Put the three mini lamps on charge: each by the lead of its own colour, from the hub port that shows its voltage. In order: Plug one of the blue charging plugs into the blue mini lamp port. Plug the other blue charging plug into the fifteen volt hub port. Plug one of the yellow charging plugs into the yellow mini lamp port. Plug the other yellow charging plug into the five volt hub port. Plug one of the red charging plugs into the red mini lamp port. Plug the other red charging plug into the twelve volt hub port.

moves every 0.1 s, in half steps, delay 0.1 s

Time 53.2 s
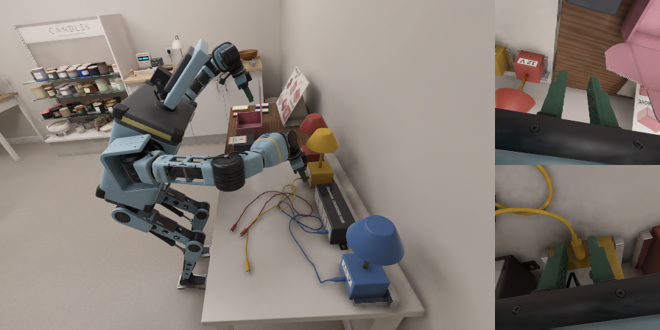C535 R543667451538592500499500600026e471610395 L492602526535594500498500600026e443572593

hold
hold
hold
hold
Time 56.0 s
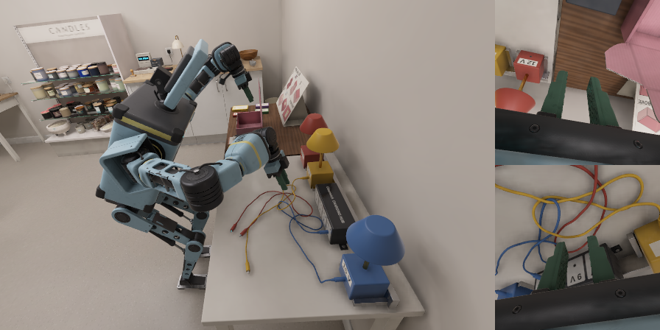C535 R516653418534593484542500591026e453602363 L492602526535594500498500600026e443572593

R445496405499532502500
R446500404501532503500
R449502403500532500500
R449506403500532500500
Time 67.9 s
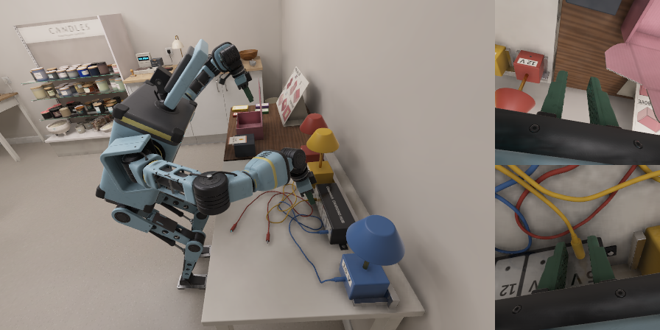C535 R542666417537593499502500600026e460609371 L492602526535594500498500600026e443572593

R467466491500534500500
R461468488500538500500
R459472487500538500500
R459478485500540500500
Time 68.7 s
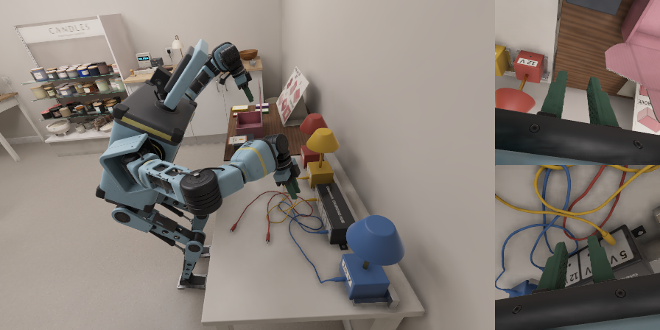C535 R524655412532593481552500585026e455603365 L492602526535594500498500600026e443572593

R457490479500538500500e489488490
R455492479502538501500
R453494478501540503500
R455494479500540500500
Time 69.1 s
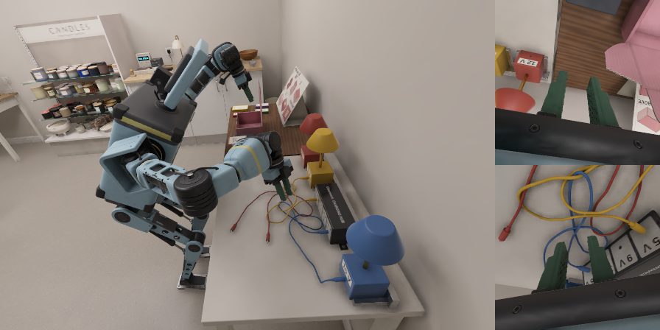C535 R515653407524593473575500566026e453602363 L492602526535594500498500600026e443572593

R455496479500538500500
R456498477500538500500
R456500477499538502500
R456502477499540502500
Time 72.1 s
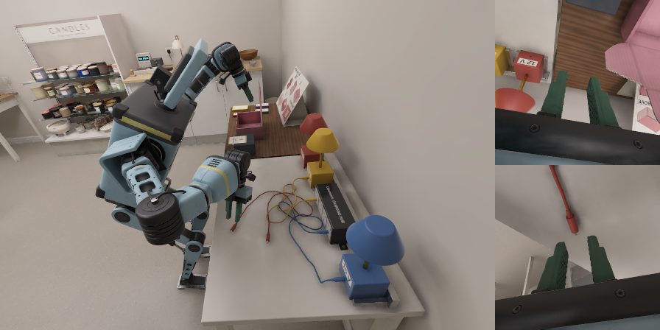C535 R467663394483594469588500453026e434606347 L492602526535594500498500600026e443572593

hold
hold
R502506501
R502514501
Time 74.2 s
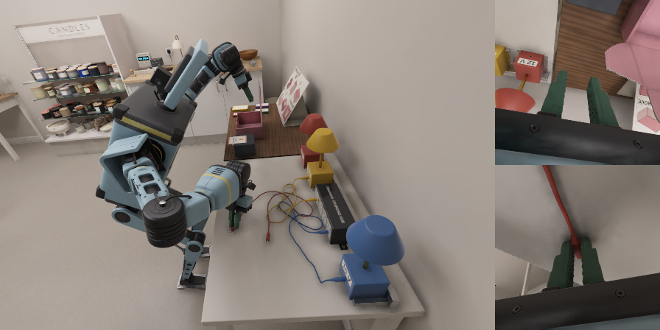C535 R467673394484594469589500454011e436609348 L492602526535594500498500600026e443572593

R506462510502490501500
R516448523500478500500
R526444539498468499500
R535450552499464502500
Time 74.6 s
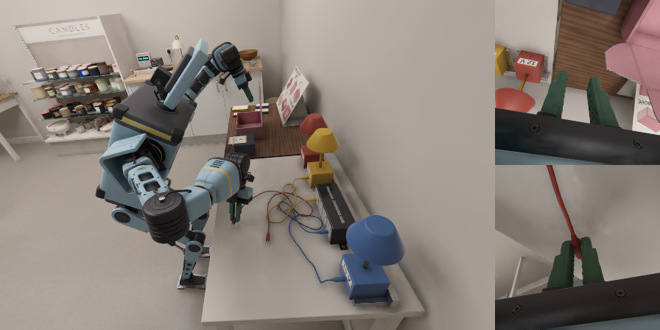C535 R470663399489594467595500468011e440605351 L492602526535594501498500600026e443572593

R541460557499464502500e551464546
R543470563500464500500e550456553
R546476566501464498500e548456558
R546482566500464500500
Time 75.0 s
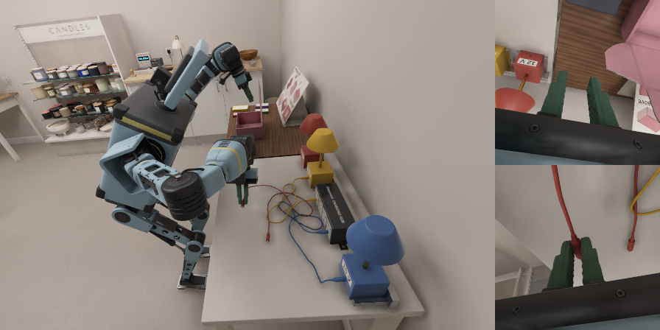C535 R480656414499593464600500498011e451597362 L492602526535594501498500600026e443572593

R547486564500464500500
R546488566500464500500
R546490566500464500500
R548492567501464498500
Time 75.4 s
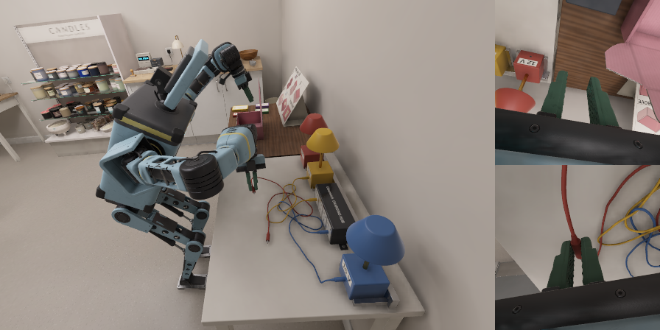C535 R489653426507593464598501521011e460594374 L492602526535594501498500600026e443572593

R548494567501464498500
R546496566501462498500
R546498566500462500500
R548500567500464500500e522492557
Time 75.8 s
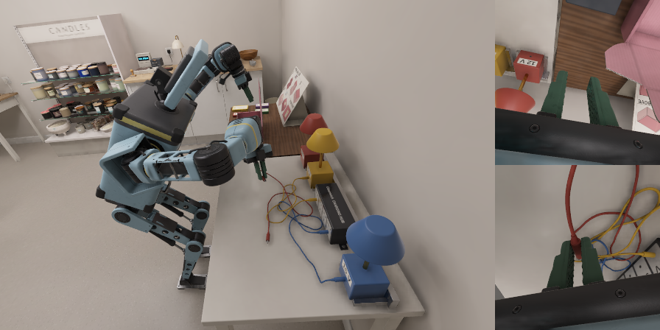C535 R500652440517593468588500547011e466594386 L492602526535594501498500600026e443572593

R548500567500464500500e519496553
R547500564501464498500e517500552
R547502564501464498500e516508550
R549502565501464498500e515510552
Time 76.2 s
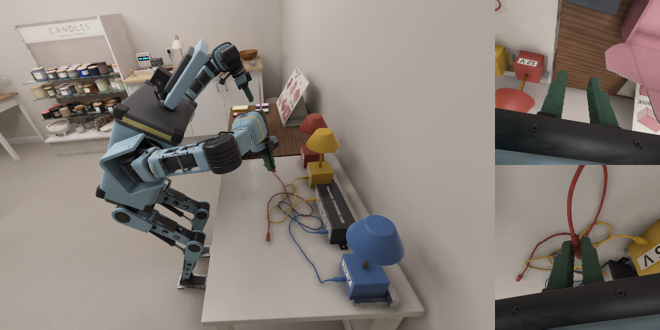C535 R510653454525593473572500569011e470594398 L492602526535594501498500600026e443572593

R549502565501464498500e513506553
R549504565501464498500
R549506565501462498500
R548506563500462500500
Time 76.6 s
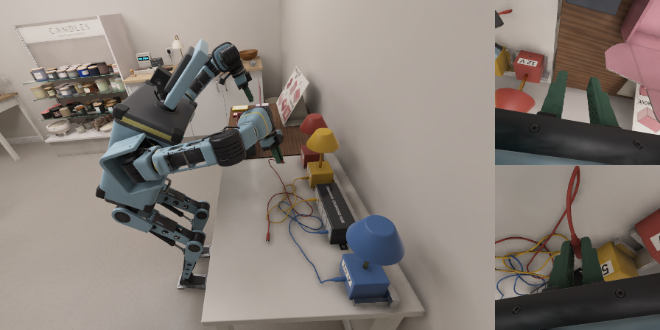C535 R521653468532593481551500586011e473596409 L492602526535594501498500600026e443572593

R548506563500464500500
R545506559501468498500
R542506551501470498500
R533504538501476498500
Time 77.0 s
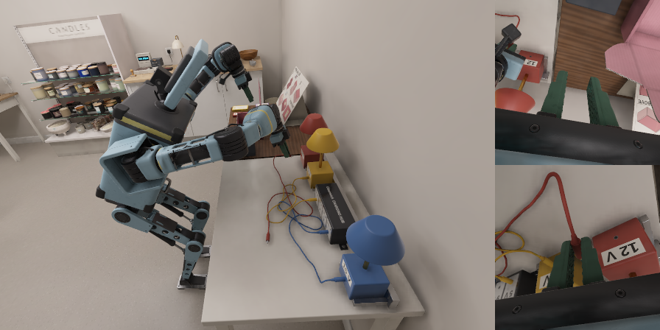C535 R531654481536593489528500596011e474599420 L492602526535594501498500600026e443572593

R521502526501484498500
R509500513
R503500504
hold
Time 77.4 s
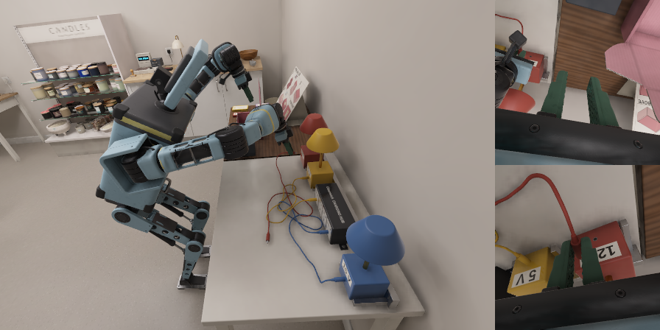C535 R534655484537593492522500598011e474601423 L492602526535594500498500600026e443572593

hold
R501510503500494500500
R504524506500488500500
R509538509500480500500
R513544510500474500500
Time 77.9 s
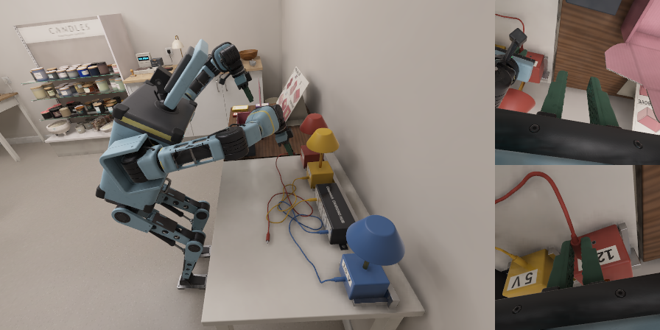C535 R534658485538593494515500599011e474603423 L492602526535594500498500600026e443572593

R517544510500476500500
R520538509500482500500
R519524507500490500500
R515512505
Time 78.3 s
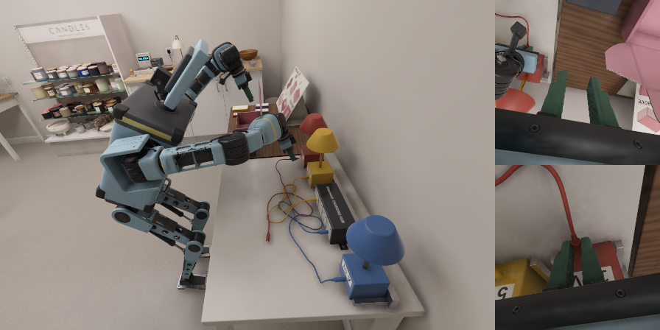C535 R538667487538593500500500600011e474609425 L492602526535594500498500600026e443572593

R510504502
hold
hold
hold
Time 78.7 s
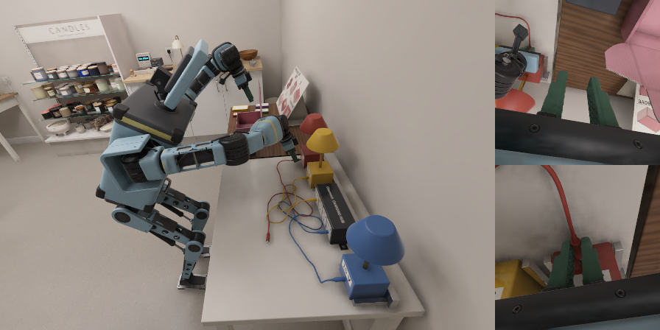C535 R540668488538593500499500600011e474609426 L492602526535594500498500600026e443572593

R503498499
R505498498
R507498499
R506500501
R508500502
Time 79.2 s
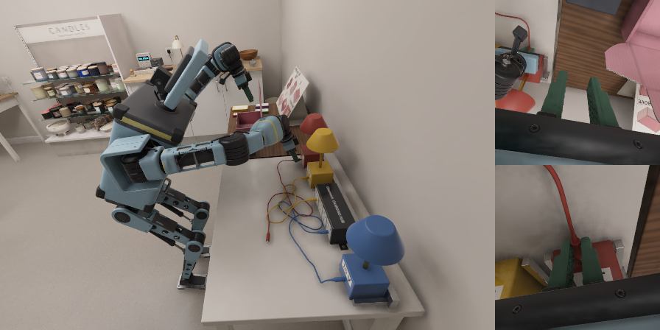C535 R541667487538593500499500600011e474609427 L492602526535594500498500600026e443572593

R512502499
R513502500
R514502498
R516502499
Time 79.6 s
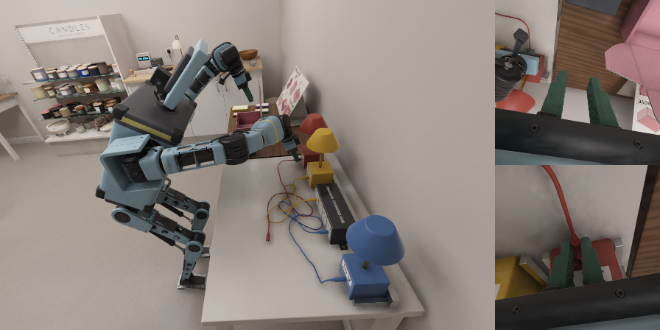C535 R542667488537593500499500600011e474610428 L492602526536593500498500600026e443572593

R519502498
R521502499
R518502500
R516502499
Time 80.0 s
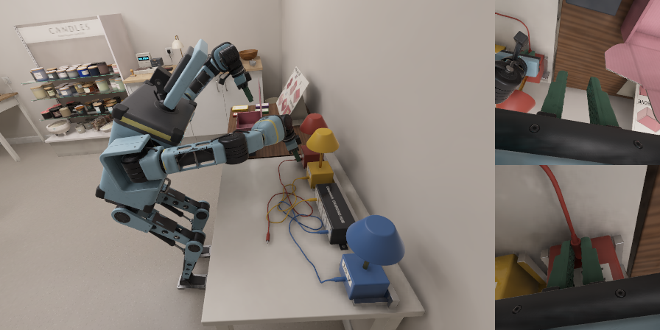C535 R543667488536593500499500600011e474610430 L492602526536593500498500600026e443572593

hold
hold
R510502498
R504502497
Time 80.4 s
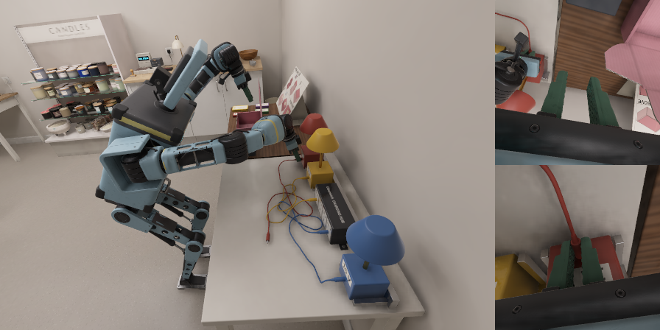C535 R543667488537593500499500600011e474610430 L492602526536593500498500600026e443572593

R501502498
R498502499
R496502498
hold
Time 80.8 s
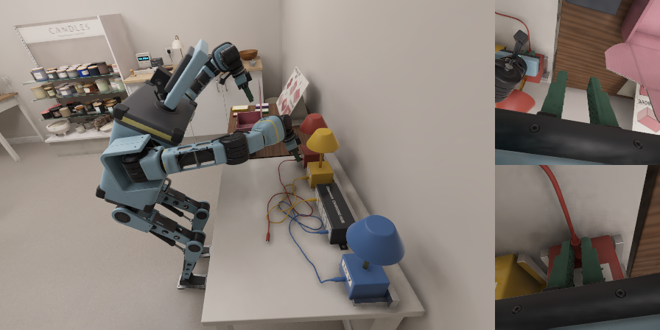C535 R543667488538592500499500600011e474610428 L492602526535594500498500600026e443572593

hold
R500500500500500500500
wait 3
R498500499500500500515
hold
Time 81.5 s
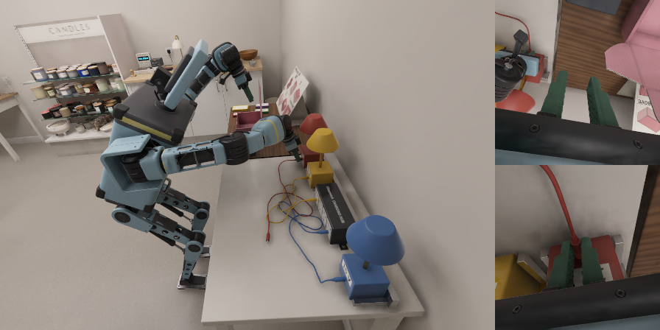C535 R543667488538592500499500600014e474610428 L492602526535594500498500600026e443572593

hold
hold
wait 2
R487482494499504502500
R472466484499508502500
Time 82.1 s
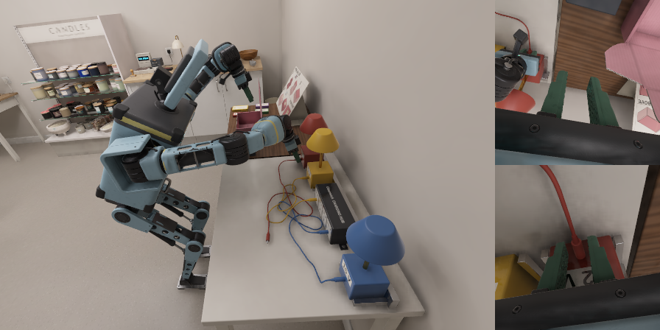C535 R543667487538592500499500600026e474609427 L492602526535594500498500600026e443572593

R460454459500520500500
R449454434500532500500
R449458416502538501500
R453468407501540503500
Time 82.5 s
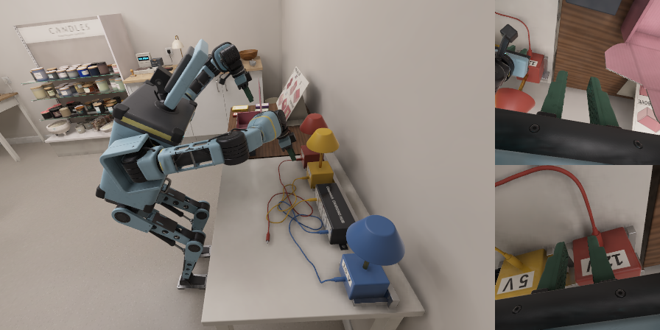C535 R532657475537592493520500598026e474601413 L492602526535594500498500600026e443572593

R458478402499540502500
R459484401499538502500
R459488399499540502500
R462492398499540502500
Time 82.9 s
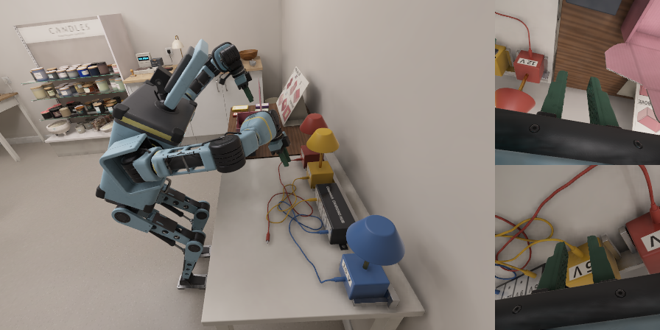C535 R524653456534593484544499590026e470597395 L492602526535594500498500600026e443572593

R465496397499540502500e471486426
R466496395501540503500
R465500397501538503500
R465502397499538502500
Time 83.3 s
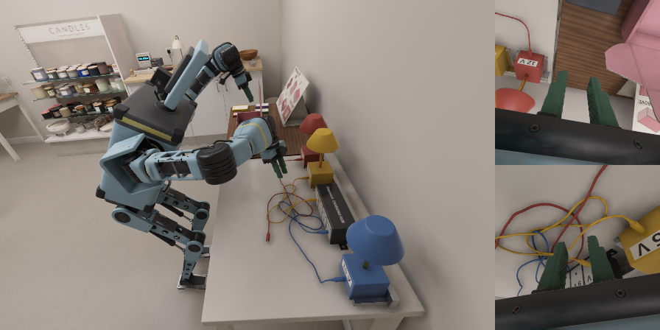C535 R516652434527593476568499573026e463595379 L492602526535594500498500600026e443573593

R465506397499540502500
R467508398500540500500
R467510396500538500500
R467512396499538502500e452508442
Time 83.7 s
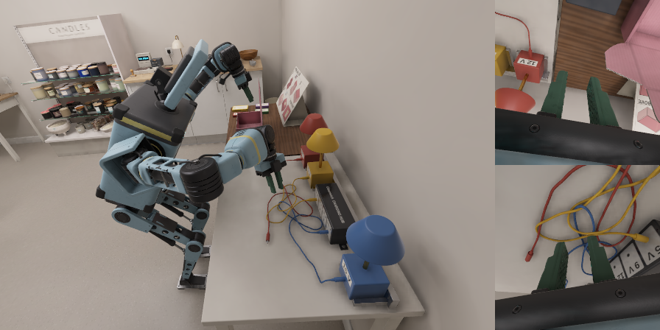C535 R508654412519593470586499551026e454598365 L492602526535594500498500600026e443572593

R468518399499538502500e451508446
R469522401500538500500
R470526408500536500500
R474528419499532502500
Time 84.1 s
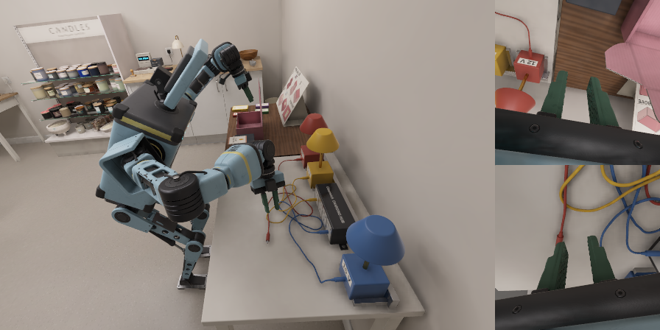C535 R501658391509594466597499525026e443601353 L492602526535593500498500600026e443572593

R481526442499524502500
R488522465498516499500
R494512484
R498504495500502500500
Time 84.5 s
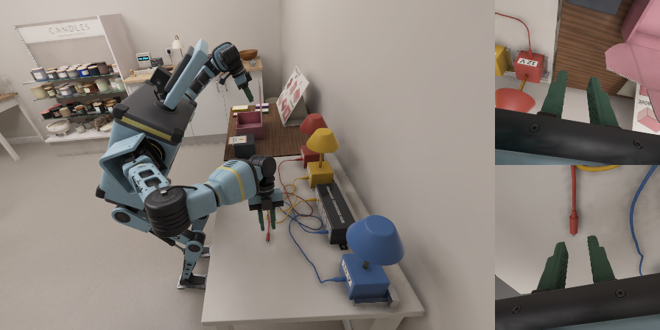C535 R497663380503594465600500509026e438604350 L492602526535594500498500600026e443572593

hold
hold
R499506502500506500500
R501516503500514500500
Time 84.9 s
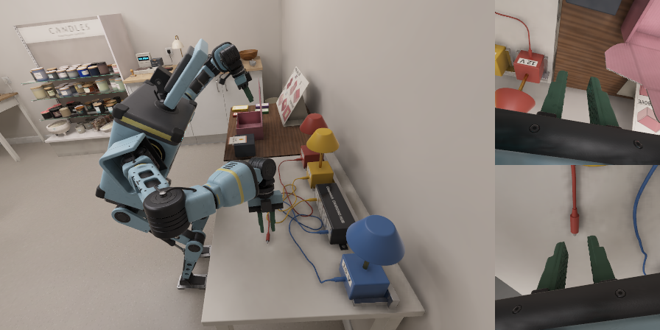C535 R497663380503594465600500508026e439604350 L492602526535594500498500600026e443572593

R501524503500524500500
R500530504500528500500
R498532504500524500500
R499530502500516500500
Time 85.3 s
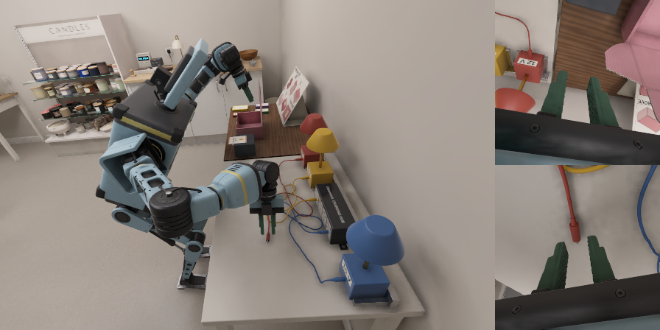C535 R497669381497594465600500491026e442606352 L492602526535594500498500600026e443572593

R500522500500508500500
R500514500e502498501
R499510502
R499506502
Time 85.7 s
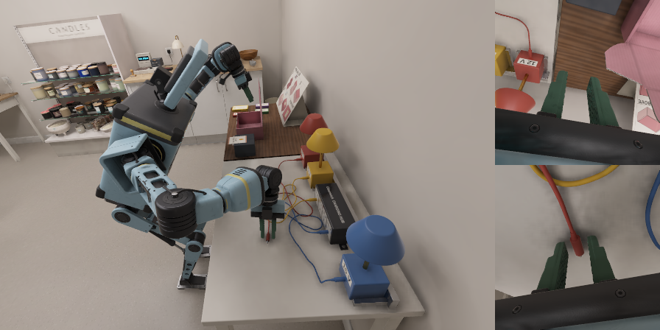C535 R497673381495594465599500485026e443607352 L492602526535594500498500600026e443573593

hold
hold
R500502500500500500474
hold
hold
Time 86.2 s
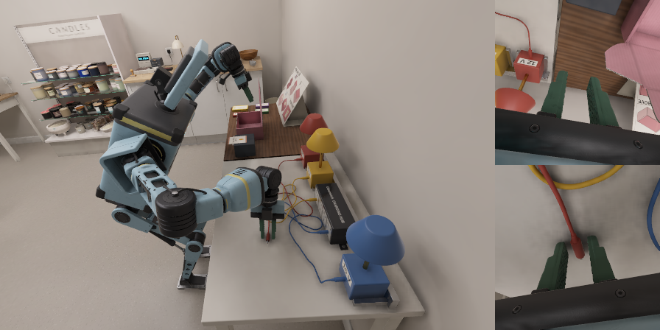C535 R498673381495594465599500485018e443607353 L492602526535594500498500600026e443572593

hold
hold
hold
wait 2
R500492500500494500500
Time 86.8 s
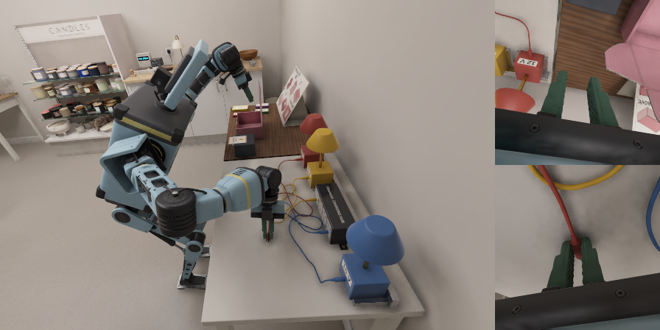C535 R497673381495594465599500485011e443607352 L492602526535594500498500600026e443572593

R501478498500486500500
R504466500500476500500
R508460502500468500500
R514460502500462500500
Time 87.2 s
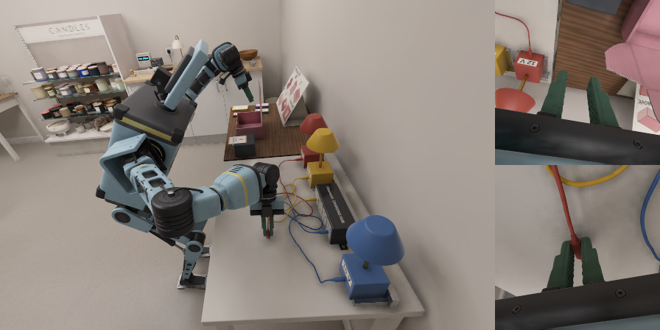C535 R498667381501594465600500502011e441605351 L492602526535594500498500600026e443572593

R521460503499462502500
R523464507497462501500
R528468507498462499500
R532472506500462500500
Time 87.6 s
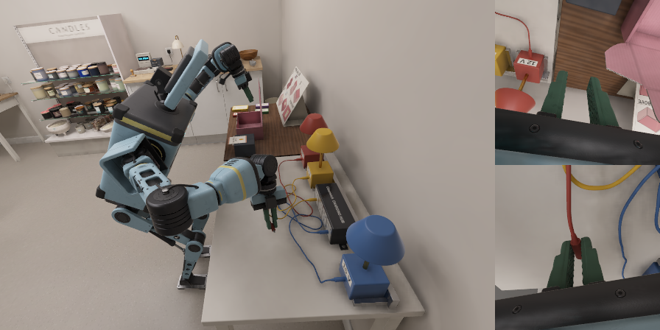C535 R503659382511593466595500531011e440602351 L492602526535594500498500600026e443572593

R534476507500462500500e501488503
R536480508500462500500e506486507
R537484506500464500500
R539488507500464500500
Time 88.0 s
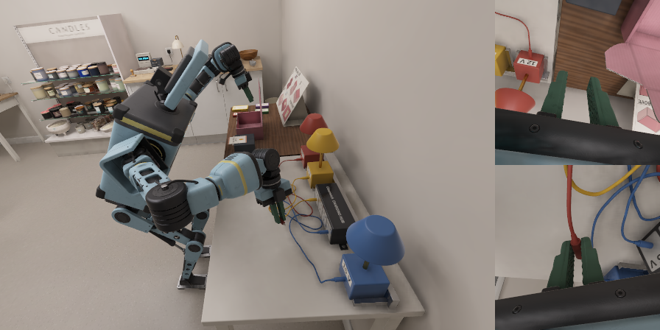C535 R511655384520593470583501556011e441600352 L492602526535594500498500600026e443573593

R540490508501462498500
R542494509501462498500
R540496508500462500500
R540500508498462499500
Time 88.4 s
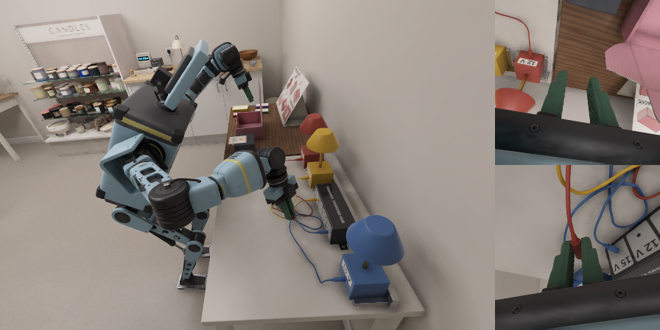C535 R521653386529593478561500579011e443600353 L492602526535594500498500600026e443573593

R541502506498462499500
R543502507500462500500
R540502508501462498500
R537506506501466498500
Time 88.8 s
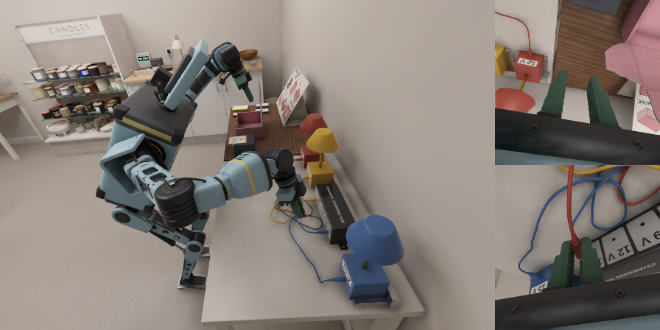C535 R530654387535593486537500593011e445602355 L492602526535594500498500600026e443573593

R533506505500470500500
R525504503500476500500e511496510
R517504501500484500500
hold
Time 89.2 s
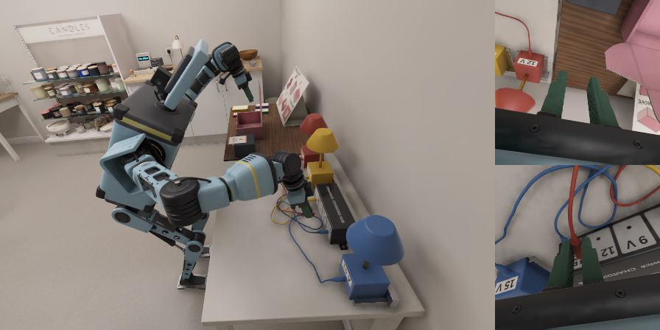C535 R534654388536593491523500597011e447601357 L492602526535593500498500600026e443572593

R502502501500498500500
hold
hold
R501510503500494500500
R504524506500486500500
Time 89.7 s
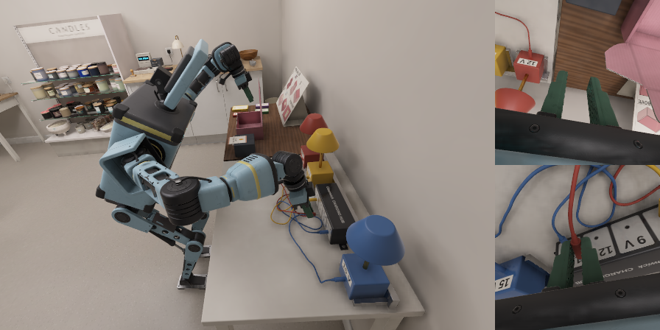C535 R535655388537593492521500598011e447602357 L492602526535594500498500600026e443572593

R506538510500480500500
R509544513500476500500
R513544515500476500500
R518536513500480500500
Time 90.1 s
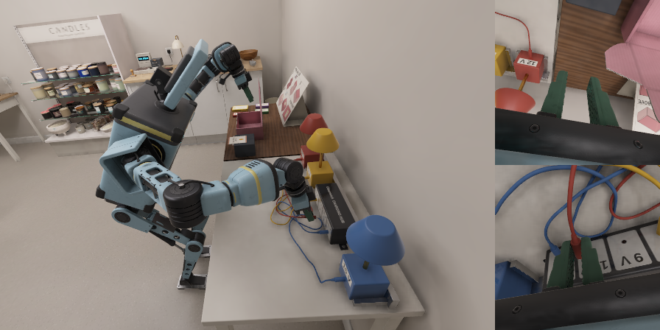C535 R536663390537593497506500600011e448606358 L492602526535594500498500600026e443572593

R520524509
R517514506
hold
hold
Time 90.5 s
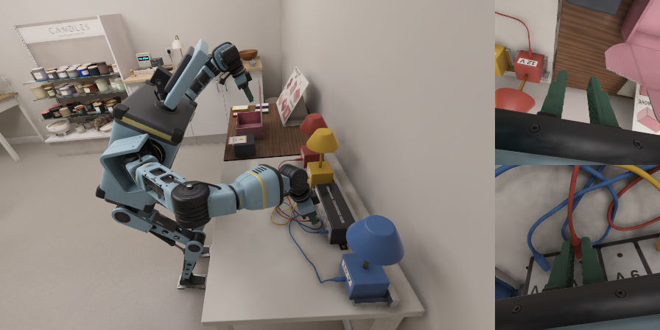C535 R540668392537593500499500600011e451608360 L492602526535594500498500600026e443572593

hold
hold
R503500499
R507500499
R509500500
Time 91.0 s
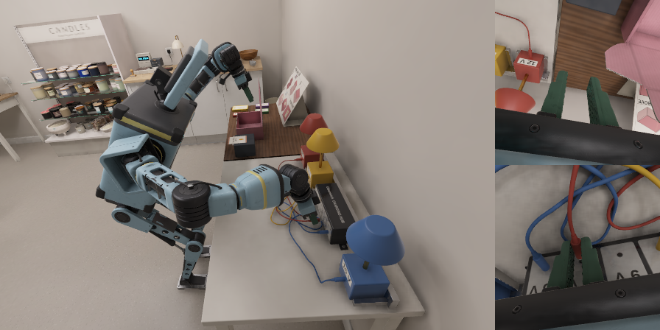C535 R541667392538593500499500600011e451608360 L492602526535594500498500600026e443572593

R509500500
R509500500
R511500501
R513500502
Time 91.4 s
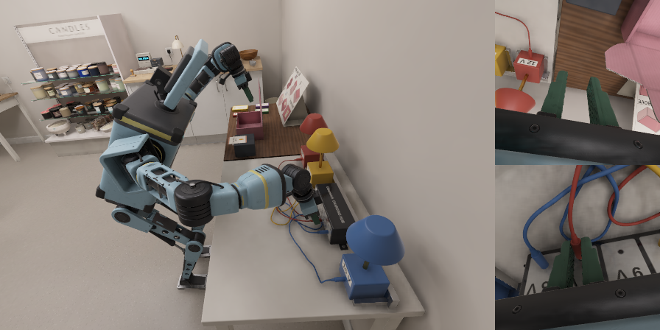C535 R542667392537593500499500600011e452608362 L492602526535593500498500600026e443572593

R515500501
R517500501
R517502501
R520502500
